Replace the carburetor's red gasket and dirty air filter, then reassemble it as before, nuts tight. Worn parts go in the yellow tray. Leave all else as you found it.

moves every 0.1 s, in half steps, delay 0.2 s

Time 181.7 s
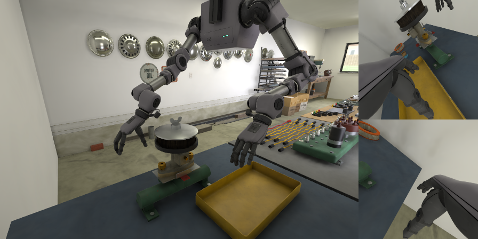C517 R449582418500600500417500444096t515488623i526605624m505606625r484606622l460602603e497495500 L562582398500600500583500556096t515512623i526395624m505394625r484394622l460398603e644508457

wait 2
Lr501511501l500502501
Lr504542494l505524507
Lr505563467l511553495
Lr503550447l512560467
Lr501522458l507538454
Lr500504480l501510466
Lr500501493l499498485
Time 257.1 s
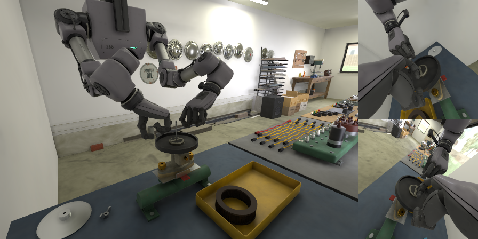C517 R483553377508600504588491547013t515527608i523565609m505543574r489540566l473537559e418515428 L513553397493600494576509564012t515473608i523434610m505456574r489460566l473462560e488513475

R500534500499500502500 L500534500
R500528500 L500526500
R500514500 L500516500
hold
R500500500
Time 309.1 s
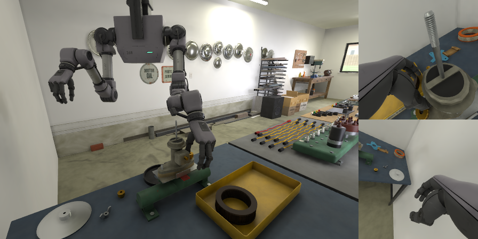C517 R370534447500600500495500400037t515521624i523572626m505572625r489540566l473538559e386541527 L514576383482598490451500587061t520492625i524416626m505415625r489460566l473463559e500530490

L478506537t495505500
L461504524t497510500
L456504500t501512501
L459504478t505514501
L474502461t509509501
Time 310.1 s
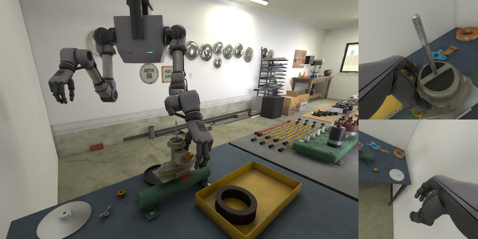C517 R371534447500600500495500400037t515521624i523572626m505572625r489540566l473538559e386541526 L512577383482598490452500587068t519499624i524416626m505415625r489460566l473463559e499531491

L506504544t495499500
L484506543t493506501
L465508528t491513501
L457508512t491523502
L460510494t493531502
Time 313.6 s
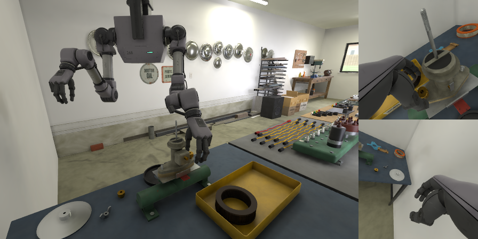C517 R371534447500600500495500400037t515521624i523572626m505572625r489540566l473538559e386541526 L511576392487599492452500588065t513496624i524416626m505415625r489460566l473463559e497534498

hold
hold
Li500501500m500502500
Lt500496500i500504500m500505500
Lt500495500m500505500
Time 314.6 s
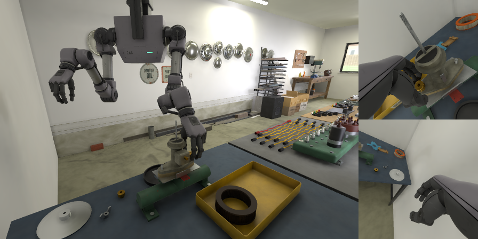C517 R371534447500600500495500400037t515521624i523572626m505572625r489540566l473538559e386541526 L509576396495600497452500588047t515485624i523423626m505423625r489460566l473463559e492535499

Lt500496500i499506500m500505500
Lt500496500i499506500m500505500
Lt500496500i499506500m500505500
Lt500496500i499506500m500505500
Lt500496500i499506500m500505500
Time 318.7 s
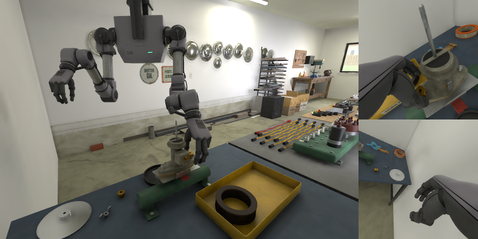C517 R371534447500600500495500400037t515521624i523572626m505572625r489540566l473538559e386541526 L511577391483598490452500588061t515491624i524416625m505416625r489460566l473463559e498534498

L520496465t500495500
L537498484t499494500
L542500506
L533502528
L516504541t495502500
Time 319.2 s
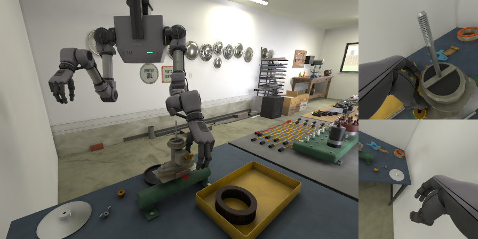C517 R371534447500600500495500400037t515521624i523572626m505572625r489540566l473538559e386541526 L513577383482598490451500587060t518491624i524416625m505416625r489460566l473463559e500530490

L490506543
L472506535t497509500
L457506514t500511500
L454506492t503513500
L465502470t508509500
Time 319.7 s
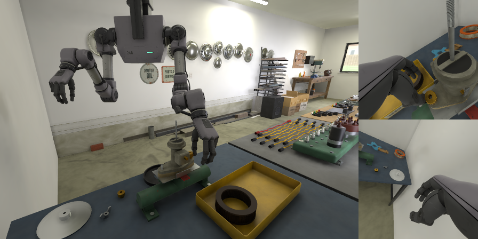C517 R371534447500600500495500400037t515521624i523572626m505572625r489540566l473538559e386541526 L517576390483598490452501588051t511482624i524416625m505416625r489460566l473463559e502534497

L488498459t509501501
L518496463t506498501
L535498480t503496501
L538500502t500495500
L537500522t496494500
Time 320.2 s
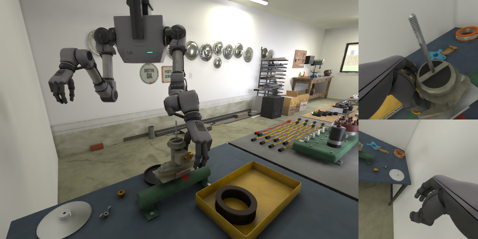C517 R371534447500600500495500400037t515521624i523572626m505572625r489540566l473538559e386541526 L511577384483598490452500588066t518497624i524416625m505416625r489460566l473463559e498531491

L522504539t494497500
L500508548t492503500
L474510539t492508500
L457510524t494514500
L452506498t499516500
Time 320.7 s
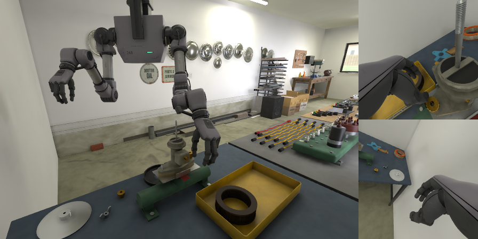C517 R371534447500600500495500400037t515521624i523572626m505572625r489540566l473538559e386541526 L518576388483598489451501587048t518479624i524416625m505416625r489460566l473463559e503533495

L457504476t505517501
L478500461
L508498458t509500501
L531498476t506497501
L542498496t503493501
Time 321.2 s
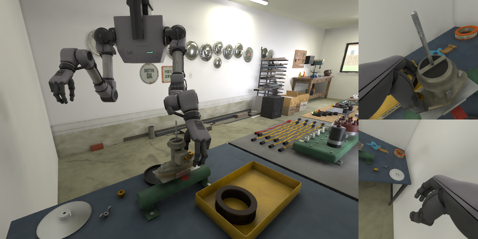C517 R370534447500600500495500400037t515521624i523572626m505572625r489540566l473538559e386541526 L510577386482598490452500588069t512500624i524416625m505416625r489460566l473463559e497532493

L539498518t498491500
L530500535t492492500
L506506546t489498499
L482510545t491505500
L459512528t494511500
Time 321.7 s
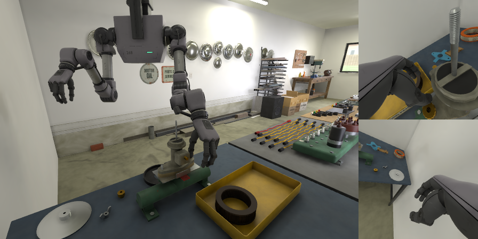C517 R371533447500600500495500400037t515521624i523572626m505572625r489540566l473538559e386541526 L518575385483598489451501587054t523485624i524416625m505416625r489460566l473463559e502532493

L452506502t499511500
L461502476t504508500
L480498461t505501501
L510498463t503498501
L529500475t502496501
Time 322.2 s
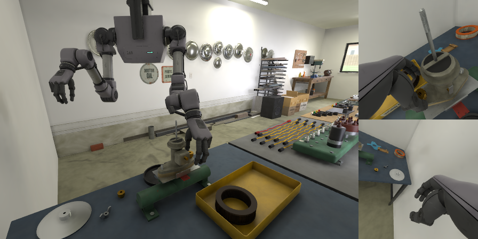C517 R371534447500600500495500400037t515521624i523572626m505572625r489540566l473538559e386541526 L511577389483598490452500588065t512496624i524416625m505416625r489460566l473463559e498533496

L538500494t501496500
L539500512t498495500
L528502535t495496500
L512506547t492499500
L484508543t493504500
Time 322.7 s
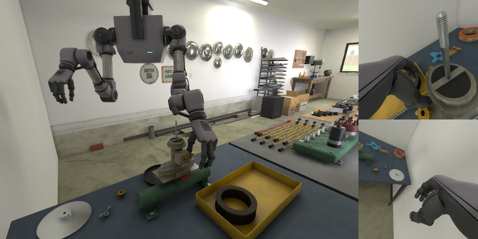C517 R370533447500600500495500400037t515521624i523572626m505572625r489540566l473538559e386541526 L516576383482598490451500587060t522491625i524416625m505416625r489460566l473463559e501530491

L463506528t496508500
L456502500t500508500
L459500480t504504500
L480498465t505499500
L504498462t504496500
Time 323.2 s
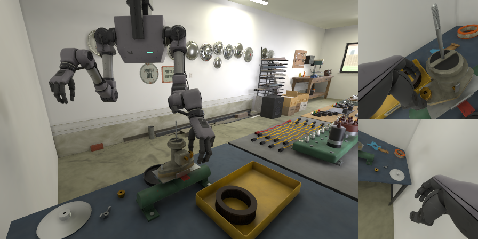C517 R371534447500600500495500400037t515521624i523572626m505572625r489540566l473538559e386541526 L513576391483598491452500588063t509494624i524416625m505416625r489460566l473463559e499534497

L525500471t503496500
L535500488t501495500
L537500512
L531500531t496497500
L512504541t495500500
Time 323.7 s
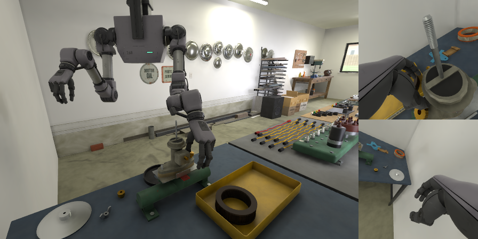C517 R371534447500600500495500400037t515521624i523572626m505572625r489540566l473538559e386541526 L514576383482598490451500587061t519492624i524416625m505416625r489460566l473463559e500530490

L488506543
L465506530t498506501
L455502514502500500500t500507501
L455502518507500488500t503506501
L465498528513500477500t505501500
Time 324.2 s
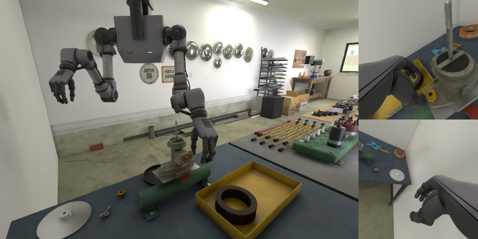C517 R371534447500600500495500400037t515521624i523572626m505572625r489540566l473538559e386541526 L516576391483598490452500588056t511487624i524416625m505416625r489460566l473463559e501534498

L481500525509500482500t502499500
L494500510
L500500502502500498500t500498500
L500500500
hold
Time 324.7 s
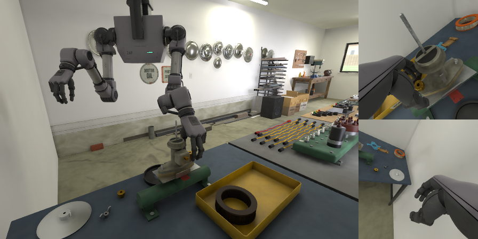C517 R371534447500600500495500400037t515521624i523572626m505572625r489540566l473538559e386541526 L509576396495600496452501588061t515492625i524416625m505416625r489460566l473463559e492535500

Li500502500m500501500
Lt500496499i499505500m500505500
Lt500496500
Lt500495500i500505500m500505500
Lt500495500i500505500m500505500
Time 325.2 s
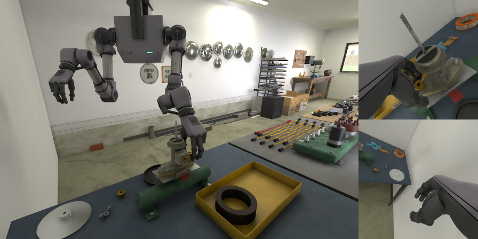C517 R371534447500600500495500400037t515521624i523572626m505572625r489540566l473538559e386541526 L509576396495600497452500588055t515489624i524419625m505419625r489460566l473463559e492535499

Li500505500
Lt500496500i500505500m500504500
Lt500496500i500505500m500504500
Lt500496500i500505500m500504500
Lt500496500i500505500m500504500
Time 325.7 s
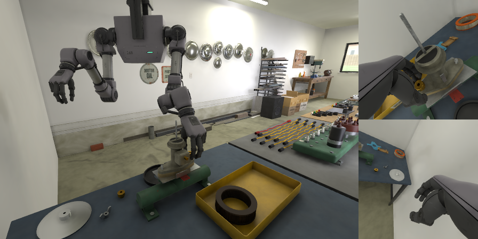C517 R371534447500600500495500400037t515521624i523572626m505572625r489540566l473538559e386541526 L509576396495600497452500588042t515483624i523426625m505425625r489460566l473463559e492535499

Lt500496500i500505500m500504500
Lt500496500i500505500m500504500
Lt500496500i500505500m500504500
Lt500496500i500505500m500504500
Lt500496500i500505500m500504500
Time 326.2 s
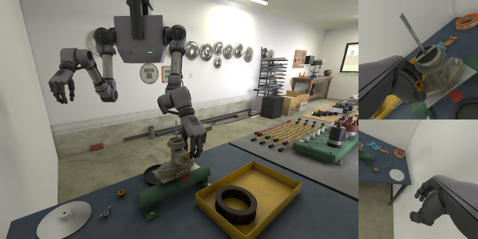C517 R371534447500600500495500400037t515521624i523572626m505572625r489540566l473538559e386541526 L509576396495600497452500588029t515477624i522434625m505432625r489460566l473463559e492535499

Lt500495500i500501500m500504500
Lt500495500m500504500
Lt500501500i500499500m500504501
Lt501492498i500506499m500503499l500500499
Lt501484496i499510498m500506497r500500497l500500497
Lt501483495i499509497
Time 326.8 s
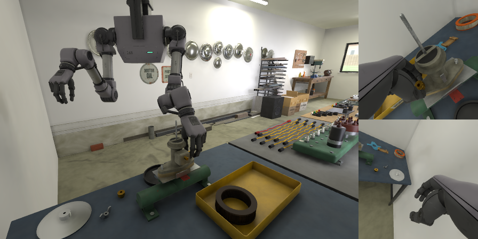C517 R371534447500600500495500400037t515521624i523572626m505572625r489540566l473538559e386541526 L509576395495600497452500588022t515474625i522436626m505437626r489460566l473463559e492535499

Lt501483495i499509497m500507497r500500497l500500497
Lm500508497r500500497l500500498
Lt502484496l500500498
Li499510497r500500497l500500498
L500498500t502483495m500509496r500499497l500499498
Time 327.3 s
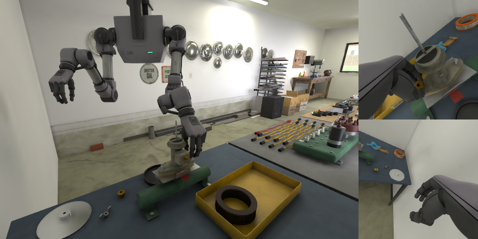C517 R371534447500600500495500400037t515521624i523572626m505572625r489540566l473538559e386541526 L509576396495600497452500588018t514471624i522438625m505437625r489460561l473463555e492535499

L500484500l500499498
L500468506t503482494r500499498l500499498
L499468526r500499498
L498482552500502500500t503481494i499511497l500499499
L496506578500504500500t502480494m500510496r500499499l500499499
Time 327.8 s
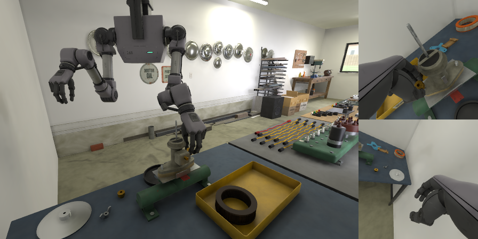C517 R371534447500600500495500400037t515521624i523572626m505572625r489540566l473538559e386541526 L509572396495600497452500588018t515471624i522438626m505437625r488459558l473461552e492535499

L496528594500506500500t503478493i499512496m500511495r500499499l500499499
L495552596l500499499
L494566586500504500500
L494578574500504500500
L495588562500504502500
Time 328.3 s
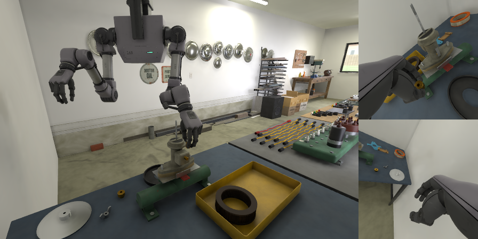C517 R371534447500600500495500400037t515521624i523572626m505572625r489540566l473538559e386541526 L508578418495600497455501589018t515471624i522439626m505438625r488457556l472460551e490540519

L496594544502506502500
L495590528
L497574512500502500500
L498556504
L500542500
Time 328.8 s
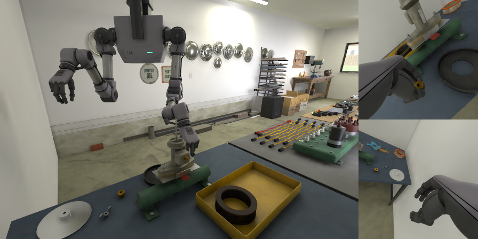C517 R371534447500600500495500400037t515521624i523572626m505572625r489540566l473538559e386541526 L507601431494600498459499591018t515471624i522439626m505438625r488457556l472460551e491542534

L500532500
L500520500
hold
hold
hold
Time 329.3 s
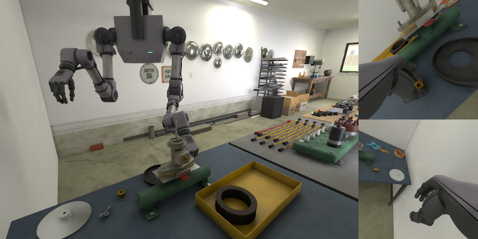C517 R371534447500600500495500400037t515521624i523572626m505572625r489540566l473538559e386541526 L507610431494600498459500591018t515471624i522439626m505438625r488457556l472460551e492542533

Lt501489497i500506498m500505498
Lt500501500i500501500m500501500
Li500499500m500499500
hold
Lt500499500i500499500m500499500
Lt501500500i500499500m500499500
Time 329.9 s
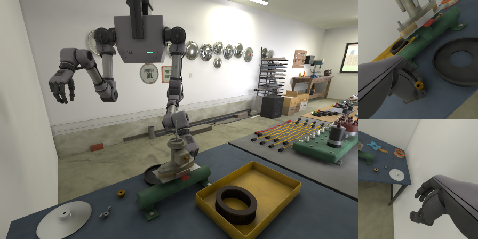C517 R371534447500600500495500400037t515521624i523572626m505572625r489540566l473538559e386541526 L507610431494600498459500591021t514474625i522438626m505437625r488457556l472460551e492542533

Lt500504500i501495500m500495500
Lt501508500i501489500m500491500r500502505l500501504
Lt500506500i501491500m500493500r500503506l501503505
Lt500502500r500503507l501502506
Lt500499500i500499500r500501505l500501505
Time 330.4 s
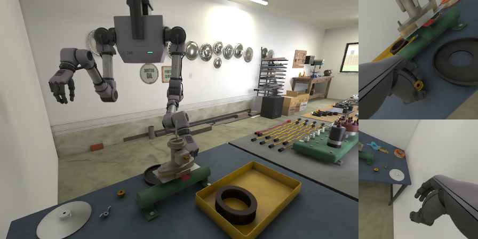C517 R371534447500600500495500400037t515521624i523572626m505572625r489540566l473538559e386541526 L506610431494600498459500591030t515477625i522432626m505431625r488458557l472460551e492542533

Lr500500504
Ll500500502
hold
L500498500
hold
